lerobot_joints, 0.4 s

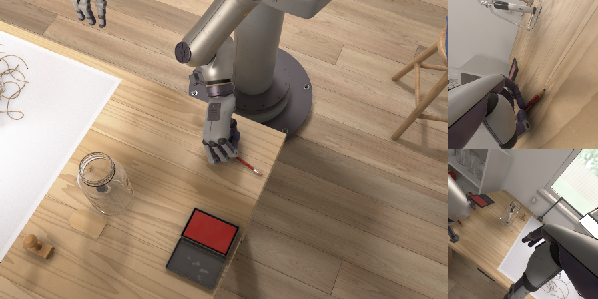R joints -32 30 106 -53 26 49, 546 0 241, 0 0 -100, 93 38 0, 106, tips 16 -12 136, 28 115 137, 6 116 138, -18 116 134. L joints 1 51 99 71 -58 -85, 549 366 -2, -9 56 -83, -93 -34 -12, 0, tips 18 -40 113, 24 -58 113, 5 -34 93, -11 -29 83. Camera 920 664 987, -33 -29 -90, -68 73 1
{"right_j1.pos": -32.1, "right_j2.pos": 30.1, "right_j3.pos": 105.7, "right_j4.pos": -52.9, "right_j5.pos": 25.8, "right_j6.pos": 48.6, "right_grip.pos": 100, "right_thumb_x.pos": 16.4, "right_thumb_y.pos": -12.1, "right_thumb_z.pos": 135.7, "right_index_x.pos": 28.4, "right_index_y.pos": 114.7, "right_index_z.pos": 137.3, "right_middle_x.pos": 5.5, "right_middle_y.pos": 115.8, "right_middle_z.pos": 137.9, "right_ring_x.pos": -17.6, "right_ring_y.pos": 115.8, "right_ring_z.pos": 133.9, "left_j1.pos": 0.6, "left_j2.pos": 51.5, "left_j3.pos": 98.9, "left_j4.pos": 71.4, "left_j5.pos": -58.0, "left_j6.pos": -85.0, "left_grip.pos": 0, "left_thumb_x.pos": 17.6, "left_thumb_y.pos": -40.4, "left_thumb_z.pos": 113.1, "left_index_x.pos": 23.7, "left_index_y.pos": -57.6, "left_index_z.pos": 113.3, "left_middle_x.pos": 5.5, "left_middle_y.pos": -34.5, "left_middle_z.pos": 93.4, "left_ring_x.pos": -10.8, "left_ring_y.pos": -29.0, "left_ring_z.pos": 83.3}

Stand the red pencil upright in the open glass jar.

{"right_j1.pos": -32.1, "right_j2.pos": 30.1, "right_j3.pos": 105.7, "right_j4.pos": -52.9, "right_j5.pos": 25.8, "right_j6.pos": 48.6, "right_grip.pos": 100, "right_thumb_x.pos": 16.4, "right_thumb_y.pos": -12.1, "right_thumb_z.pos": 135.7, "right_index_x.pos": 28.4, "right_index_y.pos": 114.7, "right_index_z.pos": 137.3, "right_middle_x.pos": 5.5, "right_middle_y.pos": 115.7, "right_middle_z.pos": 137.9, "right_ring_x.pos": -17.6, "right_ring_y.pos": 115.8, "right_ring_z.pos": 133.9, "left_j1.pos": 0.0, "left_j2.pos": 48.8, "left_j3.pos": 99.4, "left_j4.pos": 72.8, "left_j5.pos": -57.5, "left_j6.pos": -86.7, "left_grip.pos": 0, "left_thumb_x.pos": 17.3, "left_thumb_y.pos": -41.8, "left_thumb_z.pos": 112.1, "left_index_x.pos": 23.6, "left_index_y.pos": -56.2, "left_index_z.pos": 113.4, "left_middle_x.pos": 5.5, "left_middle_y.pos": -33.5, "left_middle_z.pos": 88.4, "left_ring_x.pos": -10.9, "left_ring_y.pos": -29.0, "left_ring_z.pos": 78.7}
